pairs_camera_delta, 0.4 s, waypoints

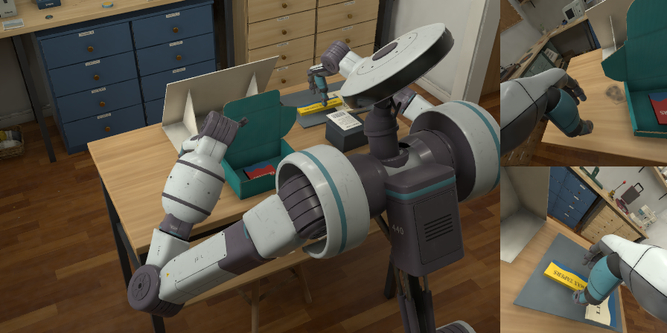R 265 -270 2214, 11 76 64, -28 -59 76, 69, tips 21 13 153, 30 103 155, 6 103 154. L -140 10 1760, 8 73 67, 77 38 -51, 52, tips 21 -22 153, 30 -94 154, 6 -94 154. Base. Camera 2101, -2 -78 -62

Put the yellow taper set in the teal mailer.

R: position x=+1 y=+33 z=+26 grip=+1 thumb thumb_x=+0 thumb_y=+0 thumb_z=+0 index index_x=+0 index_y=+0 index_z=+0 middle middle_x=+0 middle_y=+1 middle_z=+0 | L: position x=+0 y=+0 z=+0 thumb thumb_x=+0 thumb_y=+0 thumb_z=+0 index index_x=+0 index_y=-1 index_z=+0 middle middle_x=+0 middle_y=+0 middle_z=+0 | base forward=+0 left=+0 turn_left=+0.0
